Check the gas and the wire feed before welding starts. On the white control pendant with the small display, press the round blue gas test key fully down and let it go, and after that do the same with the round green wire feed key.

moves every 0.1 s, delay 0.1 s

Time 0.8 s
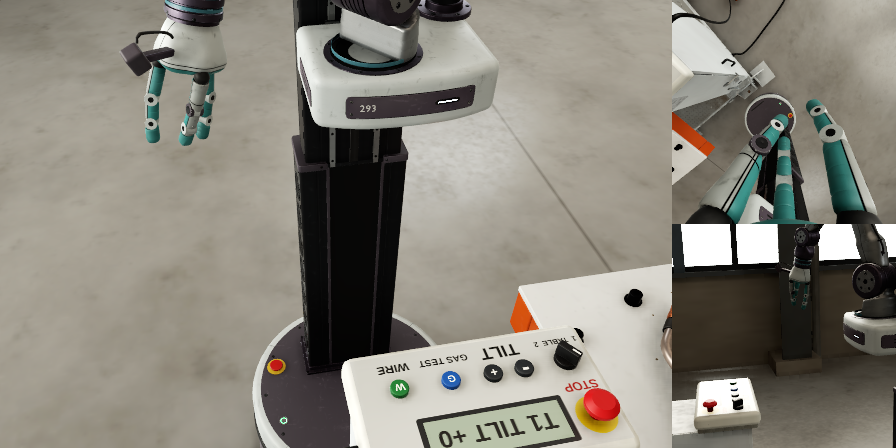C542 R456596398481596480444506583027t500516619i520511632m480511632e498503441

Rt500505496i498499499m502499499
Rt500498501i496497493m504497493
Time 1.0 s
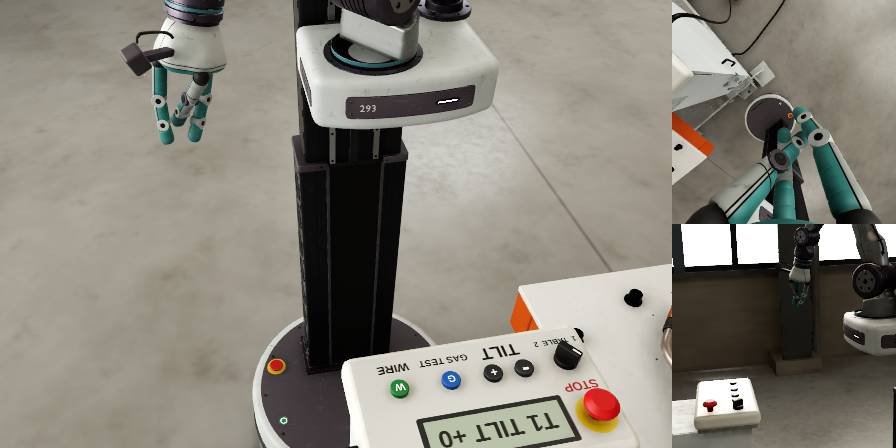C542 R456596398481596480444506583027t500524613i516509631m484509631e498503441

Rt500485508i491495478m509495478
Rt500477512i498499465m502499465
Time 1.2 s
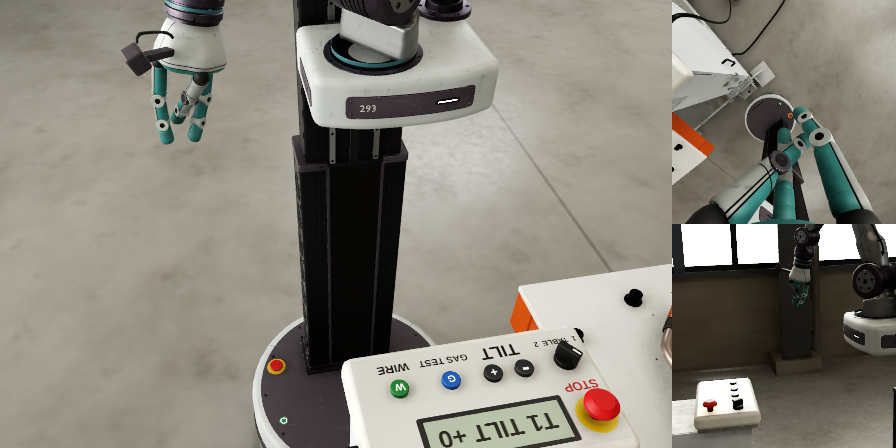C542 R456596398481596480444506583020t500523613i511507627m489507627e498503441

Rt500481508i504502469m496502469
Rt500485507i506503478m494503478
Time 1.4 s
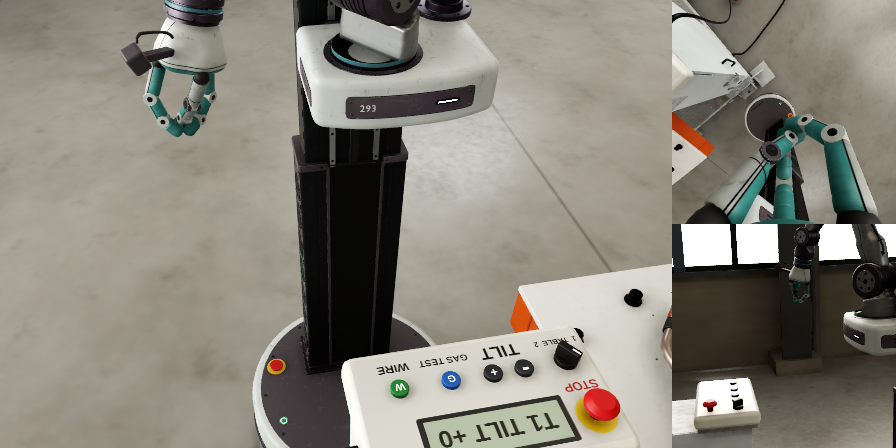C542 R456596398481596480444506583014t500518615i510506609m490506609e498503441

Rt500488507i501500489m499500489
Rt500494502i502501497m498501497
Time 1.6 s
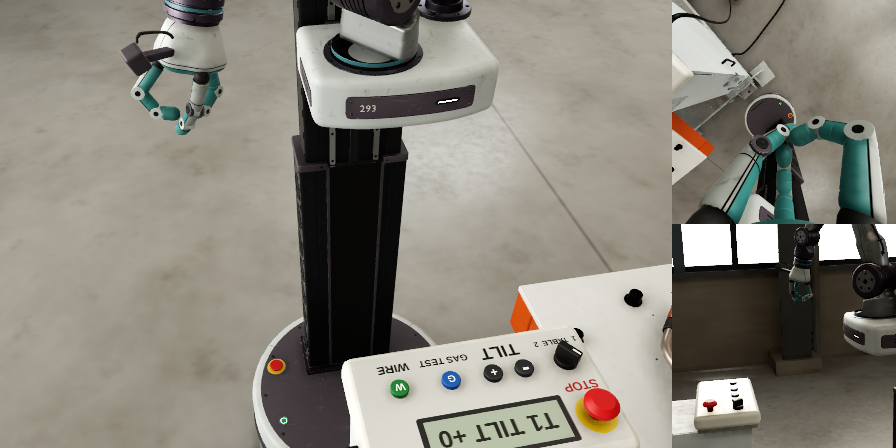C542 R456596398481596480444506583009t500505622i512507594m488507594e498503441

Ri501501498m499501498
R506503497
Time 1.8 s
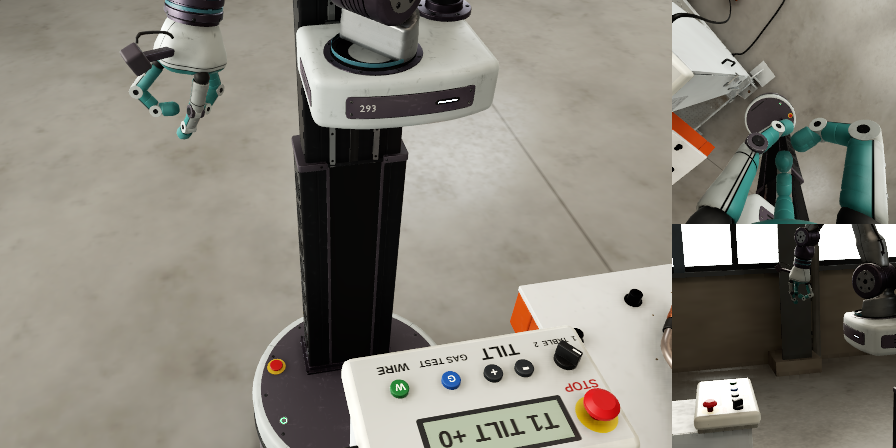C542 R456596398481596480444506583008t500503623i513508593m487508593e498503441

R516507492498499500500
R527512487497498499500
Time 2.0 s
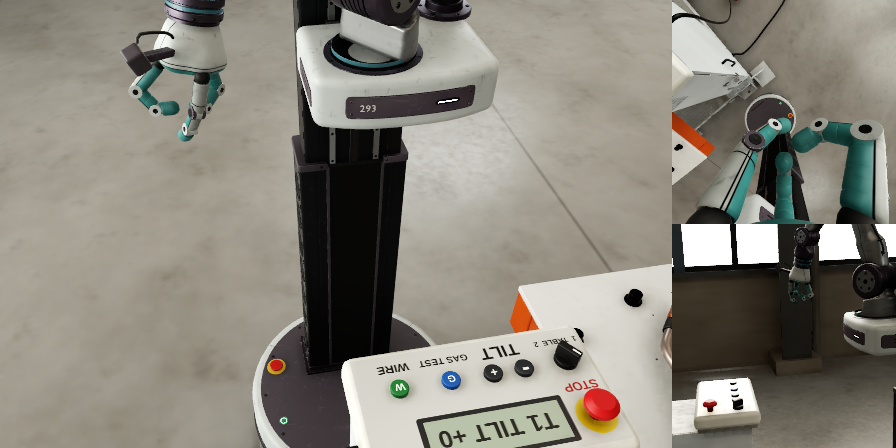C542 R458596397481596480444506582008t500500623i514508591m486508591e498503440

R535515482496497499500
R541517479495497498500
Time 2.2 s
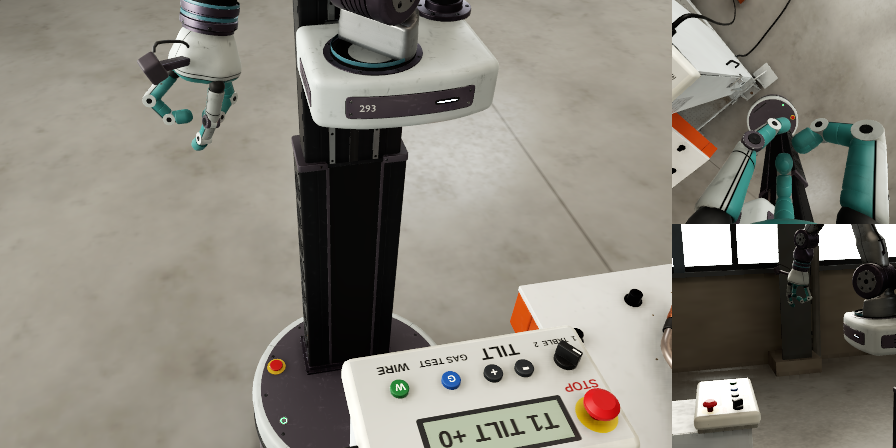C542 R463599394482596477442509581008t500500623i514508591m486508591e499504439

R545519477495496497500
R547520476495496497500
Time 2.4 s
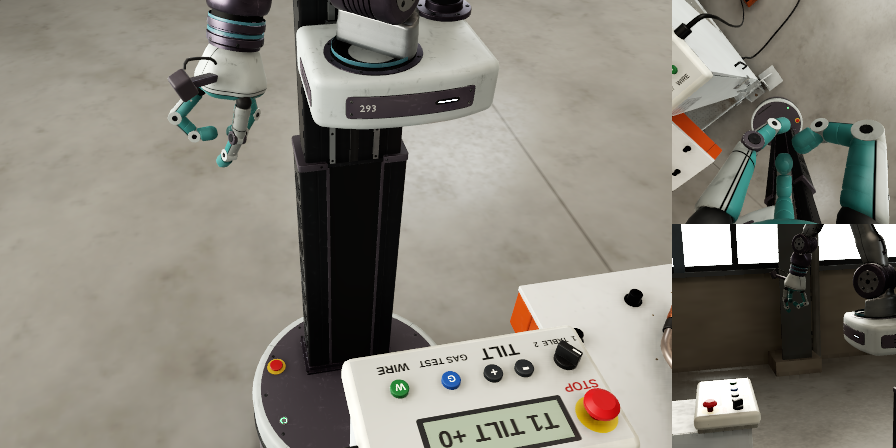C542 R471603390483595473441512580008t500500623i514508591m486508591e501504435

R548520476495495496500
R548520476495496496500
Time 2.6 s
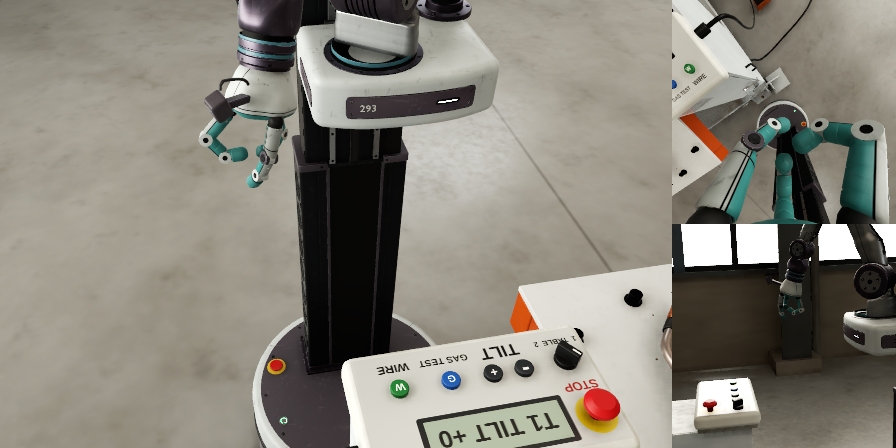C542 R480607385486594470439516577008t500500623i514508591m486508591e502505431

R549521476495496495500
R549522475495497495500
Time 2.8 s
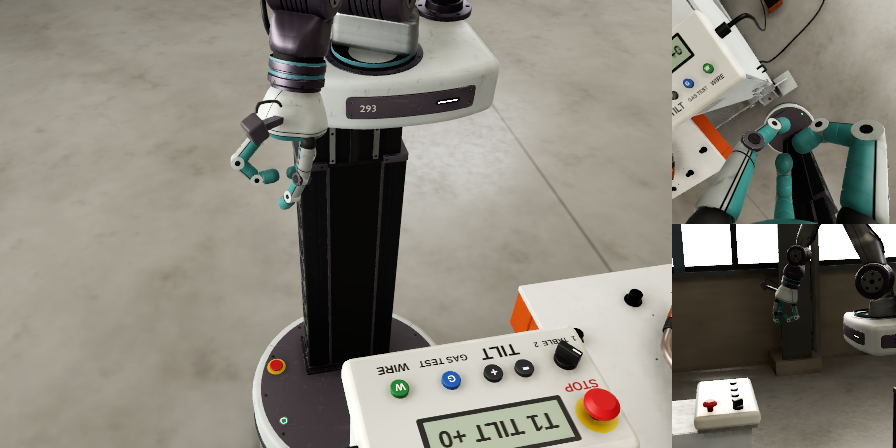C542 R489611381489594466437520575008t500500623i514508591m486508591e504508425

R548522475495497494500
R548522476496498494500
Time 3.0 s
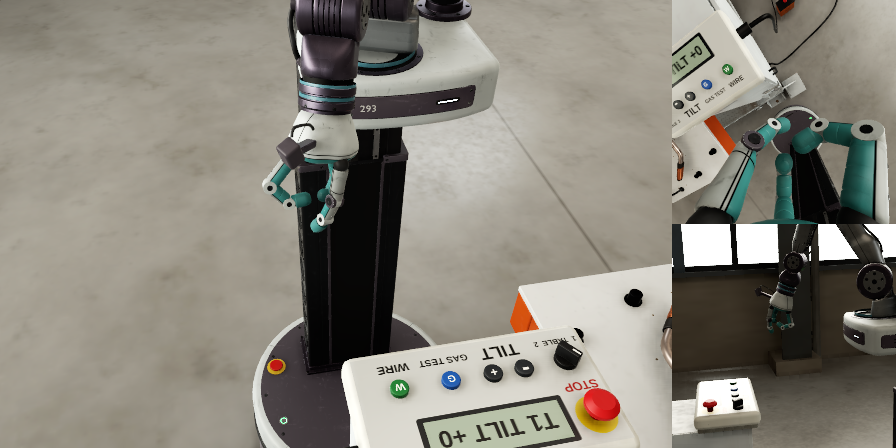C542 R498615375493593463436524573008t500500623i514508591m486508591e507511419

R547522476496498494500
R546523476496499493500
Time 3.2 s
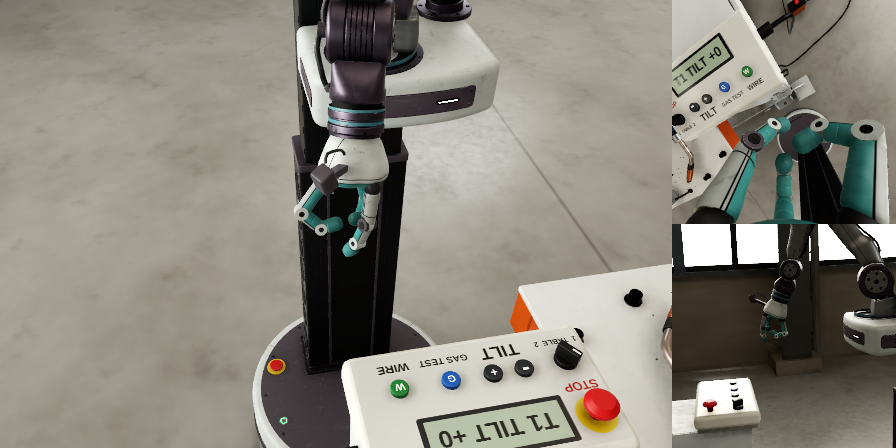C542 R507620370497592461436528571008t500500623i514508591m486508591e511515413

R545525476496501493500
R542525477497502493500
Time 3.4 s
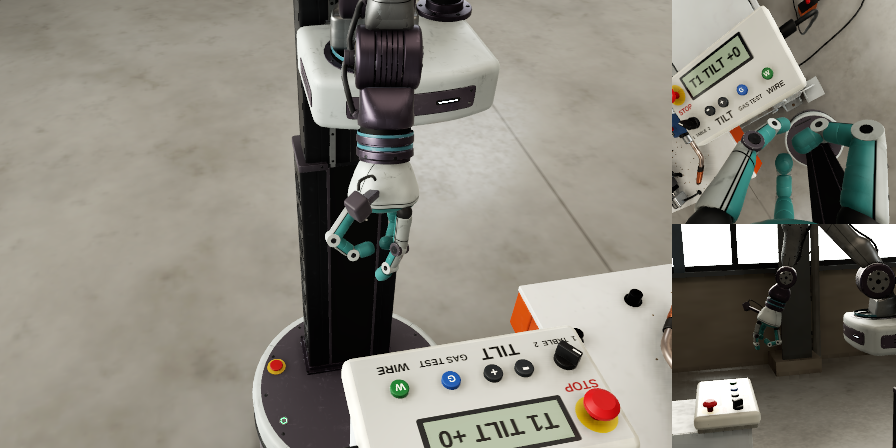C542 R516625365501591459437533571008t500500623i514508591m486508591e516519407

R537525479497502493500
R529523482498503494500
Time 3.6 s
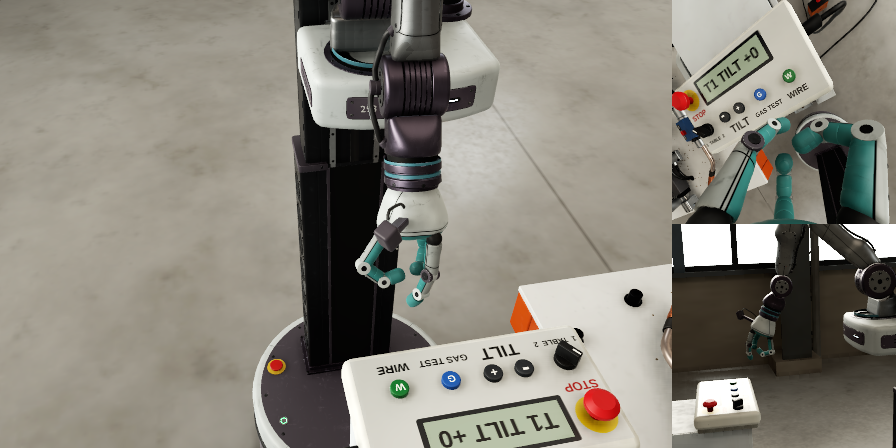C542 R524630361505590457440537571008t500500623i514508591m486508591e520525402

R521521485498503495500
R514516488498503496500
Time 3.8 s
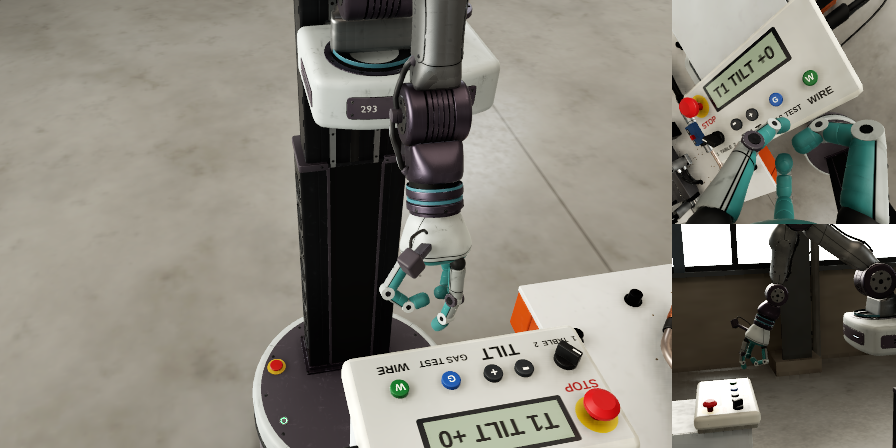C542 R529635357507590456443540572008t500500623i514508591m486508591e523529398

R508512492499503497500
R503508496
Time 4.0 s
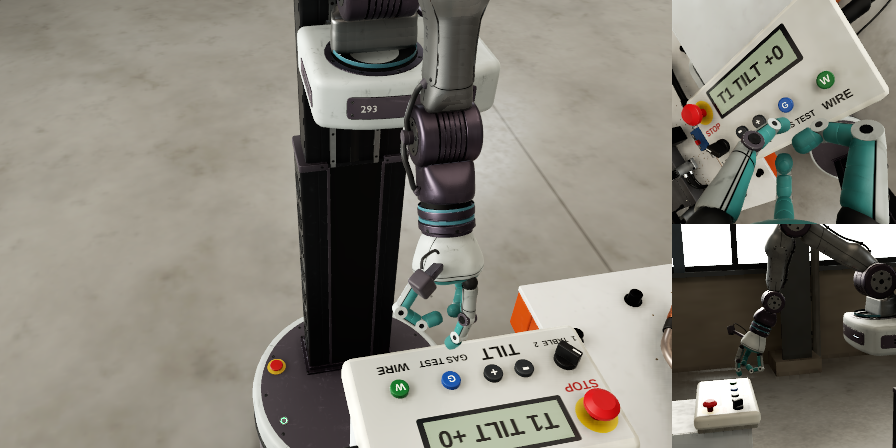C542 R532638354508589455445542572008t500500623i514508591m486508591e524532397

hold
hold
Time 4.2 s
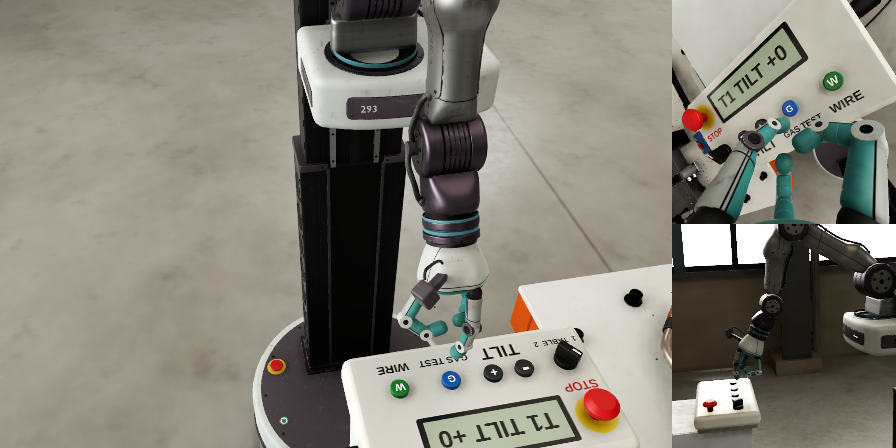C542 R532640354508589455446542573008t500500623i514508591m486508591e524533396

hold
hold
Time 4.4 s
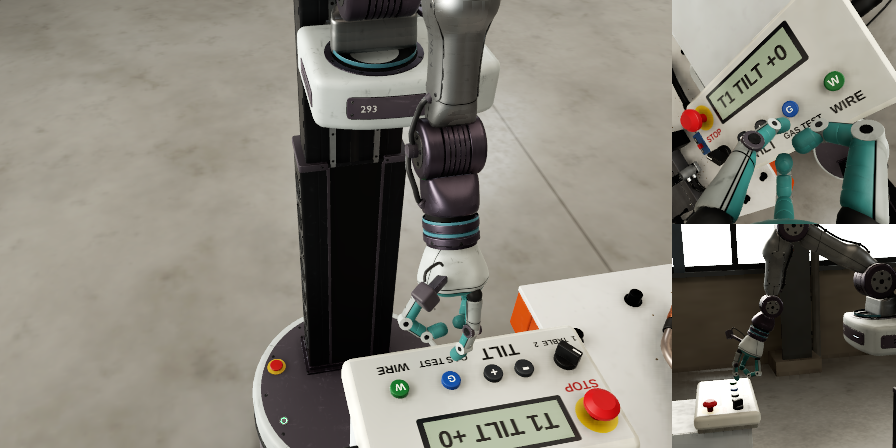C542 R533640354508589455446542573008t500500623i514508591m486508591e524533396

hold
hold
R498498501
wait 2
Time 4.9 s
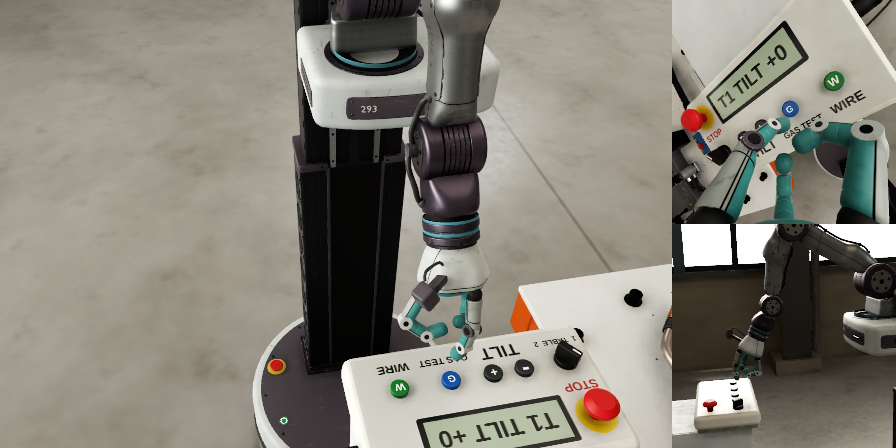C542 R532639354508589455446542573008t500500623i514508591m486508591e524533396

hold
R499500500
R498501498
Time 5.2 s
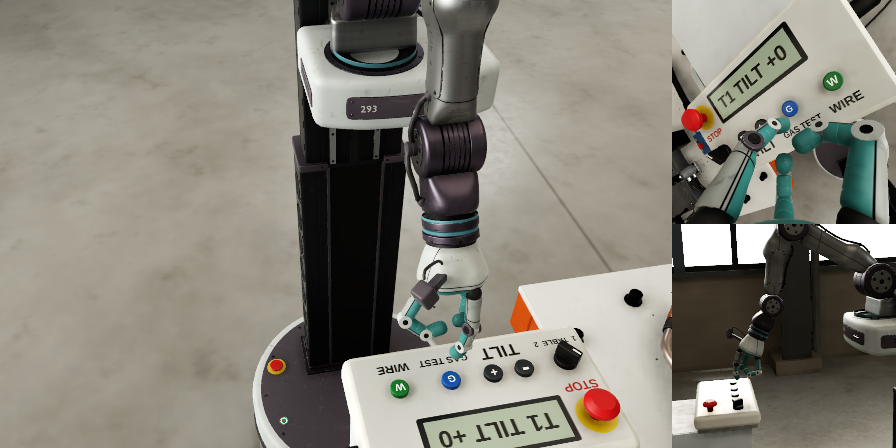C542 R532639354508589455446542573008t500500623i514508591m486508591e524533396

R498503497499501500500
R498503497
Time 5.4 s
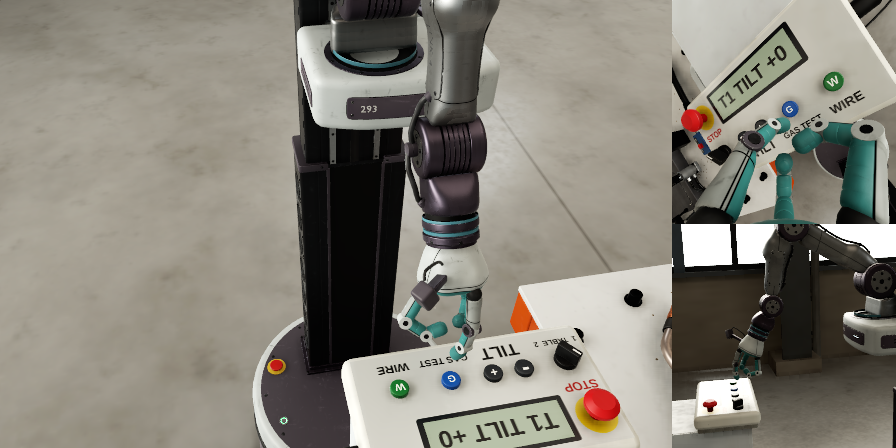C542 R532640353508589454446542573008t500500623i514508591m486508591e524534396

R498503497
R498504498
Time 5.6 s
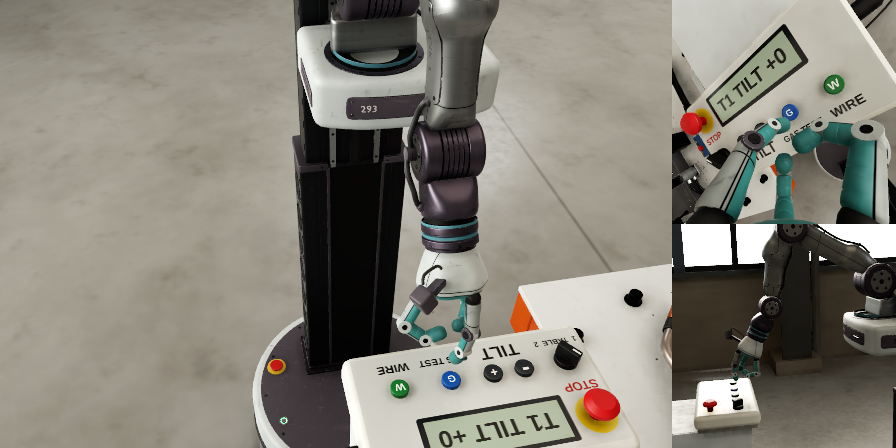C542 R532640352508588454447543573008t500500623i514508591m486508591e524534395

R498504498
R498504498
